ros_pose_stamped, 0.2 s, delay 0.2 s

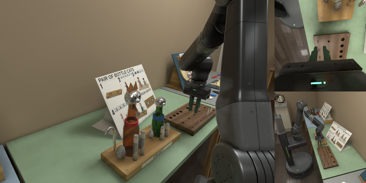R 273 -392 124, 0 1 -100, 98 -20 0, 18. Base. Camera 124 390 483, 48 -80 -35, -85 -53 5
pose: {position: {x: 0.2727, y: -0.3922, z: 0.1244}, orientation: {x: -0.773, y: -0.634, z: -0.004, w: 0.003}}
gripper: {position: 0.0184}
base: {forward: 0.0000, left: 0.0000, turn_left: 0.000}

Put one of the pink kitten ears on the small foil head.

pose: {position: {x: 0.2517, y: -0.4381, z: 0.0675}, orientation: {x: -0.773, y: -0.634, z: -0.001, w: 0.001}}
base: {forward: -0.0002, left: 0.0002, turn_left: 0.000}
